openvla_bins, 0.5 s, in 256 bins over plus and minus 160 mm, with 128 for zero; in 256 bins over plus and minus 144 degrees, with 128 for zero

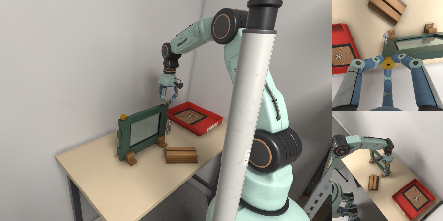R -1 -49 1043, -11 88 46, -98 -3 -18, 23, tips 0 -19 146, 18 9 146, -17 10 146. Base. Camera 1450, 11 -88 -46

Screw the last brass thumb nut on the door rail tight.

128 128 128 122 178 154 15 128 128 128 127 129 128 128 128 128 128 128 128
